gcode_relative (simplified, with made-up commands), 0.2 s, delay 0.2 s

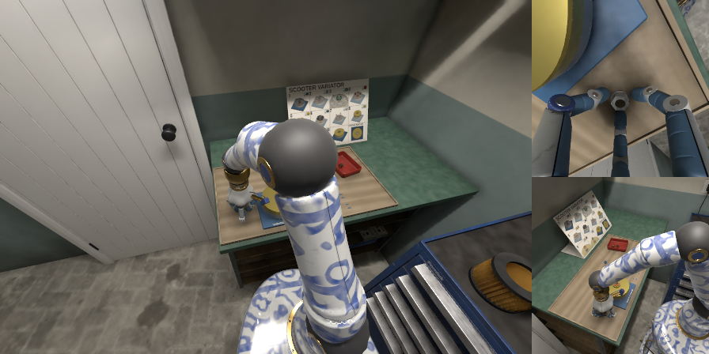R 438 163 25, -1 0 -100, -44 90 0, 34, tips 0 -25 147, 21 13 147, -21 12 146. Base. Head -8 47. Camera 19 140 645, 68 -10 -73, -14 -99 0

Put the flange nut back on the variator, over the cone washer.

G91 G1 X0.0 Y0.0 Z0.0 A0.0 B0.0 C0.0 S23.6
M100 (thumb) 0.0 2.0 0.0
M100 (index) -1.5 -1.0 0.0
M100 (middle) 2.0 -1.1 0.0
